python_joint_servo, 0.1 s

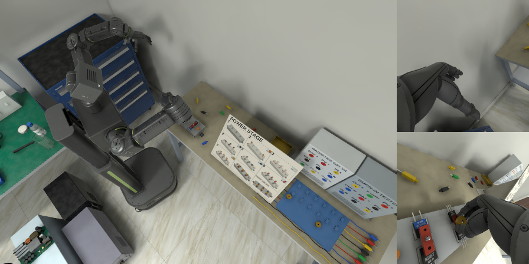R joints 116 14 -130 120 73 -80 148, 447 -93 68, 0 0 -100, 73 -68 0, 17, tips 12 25 104, 19 53 105, 3 55 106, -11 48 102, -23 49 92. L joints 147 78 -117 119 90 -81 40, 449 332 312, 0 0 -100, -100 0 0, 81, tips 13 10 103, 18 -89 104, 3 -90 105, -11 -90 102, -24 -88 86. Torso joints 674. Base. Camera 174 -779 1211, 21 42 -88, 83 -56 -7
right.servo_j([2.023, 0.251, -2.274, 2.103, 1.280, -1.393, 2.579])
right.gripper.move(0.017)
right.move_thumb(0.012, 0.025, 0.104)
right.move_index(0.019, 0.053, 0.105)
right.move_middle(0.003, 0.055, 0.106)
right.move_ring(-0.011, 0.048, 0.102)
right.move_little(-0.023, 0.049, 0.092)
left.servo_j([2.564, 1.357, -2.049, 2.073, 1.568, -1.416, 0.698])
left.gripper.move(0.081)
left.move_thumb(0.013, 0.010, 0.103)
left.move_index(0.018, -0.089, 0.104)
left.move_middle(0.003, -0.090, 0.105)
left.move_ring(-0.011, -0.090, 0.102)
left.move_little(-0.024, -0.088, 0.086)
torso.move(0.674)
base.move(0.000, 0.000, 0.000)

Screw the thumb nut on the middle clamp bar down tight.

right.servo_j([2.063, 0.158, -2.317, 2.016, 1.479, -1.380, 2.713])
right.gripper.move(0.002)
right.move_thumb(0.016, 0.042, 0.098)
right.move_index(0.017, 0.043, 0.102)
right.move_middle(0.004, 0.047, 0.103)
left.servo_j([2.565, 1.358, -2.048, 2.074, 1.569, -1.417, 0.699])
